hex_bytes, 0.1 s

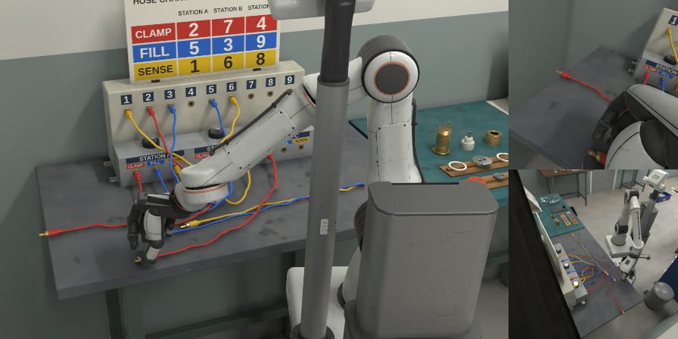R -244 891 1196, -31 94 -15, -45 -1 89, 12, tips 24 43 155, 25 90 157, 9 62 106, -14 57 94, -30 55 84. Base. Camera 926, 1 49 87, 100 -2 0

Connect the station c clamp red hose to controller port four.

7FA8027FB800800800E9B80080080080080080080080080080080080080080080084273B800
